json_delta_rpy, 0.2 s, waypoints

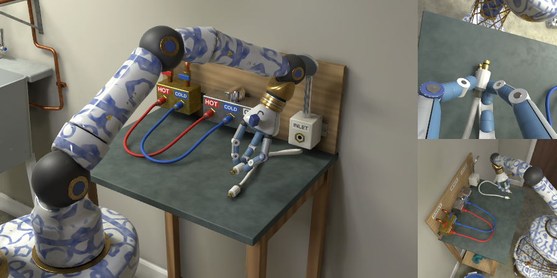R 488 -118 87, -48 20 -85, 28 96 7, 8, tips 0 -25 145, 5 2 147, -5 2 147. Base. Camera -477 -827 763, 68 57 -46, 64 -77 -1

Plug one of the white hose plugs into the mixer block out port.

{"arm": {"position": {"x": -4.8, "y": -3.5, "z": 13.9}, "rotation": {"roll": -2.7, "pitch": -1.5, "yaw": 9.1}, "grip": 0.33, "thumb": {"thumb_x": 0.0, "thumb_y": 34.7, "thumb_z": -20.9}, "index": {"index_x": -41.9, "index_y": -23.2, "index_z": -50.0}, "middle": {"middle_x": 41.9, "middle_y": -23.5, "middle_z": -49.0}}, "base": {"forward": 0.0, "left": -0.1, "turn_left": 0.0}}
